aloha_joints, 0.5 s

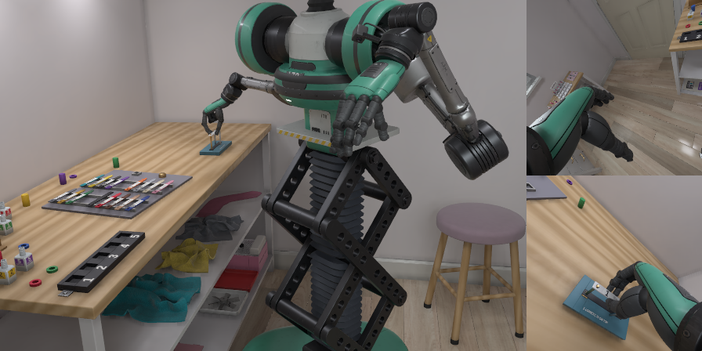R joints -44 21 92 68 76 -63 -51, -117 -753 77, 2 -3 -100, 66 -75 4, 9, tips 15 34 124, 24 59 125, 6 58 125, -10 43 56, -22 42 51. L joints -4 44 50 138 65 -109 9, 321 404 333, 0 0 -100, -100 0 0, 96, tips 15 12 123, 21 -106 124, 4 -106 125, -13 -107 122, -28 -104 102. Torso joints 298. Base. Camera 1012 1027 576, -58 -75 -31, -79 62 -4
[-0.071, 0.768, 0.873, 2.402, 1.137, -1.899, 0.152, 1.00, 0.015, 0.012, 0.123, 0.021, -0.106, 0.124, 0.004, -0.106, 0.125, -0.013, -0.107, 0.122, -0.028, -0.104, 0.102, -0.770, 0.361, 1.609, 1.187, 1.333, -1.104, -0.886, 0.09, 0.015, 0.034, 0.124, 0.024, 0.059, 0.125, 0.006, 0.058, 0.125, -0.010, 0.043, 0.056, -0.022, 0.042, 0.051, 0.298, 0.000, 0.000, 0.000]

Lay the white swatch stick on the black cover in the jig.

[-0.071, 0.768, 0.873, 2.402, 1.137, -1.899, 0.152, 1.00, 0.015, 0.012, 0.123, 0.021, -0.106, 0.124, 0.004, -0.106, 0.125, -0.013, -0.107, 0.122, -0.028, -0.104, 0.102, -0.765, 0.362, 1.606, 1.177, 1.333, -1.099, -0.895, 0.00, 0.017, 0.051, 0.118, 0.022, 0.051, 0.122, 0.006, 0.050, 0.122, -0.010, 0.042, 0.056, -0.021, 0.042, 0.051, 0.298, 0.000, 0.000, 0.000]
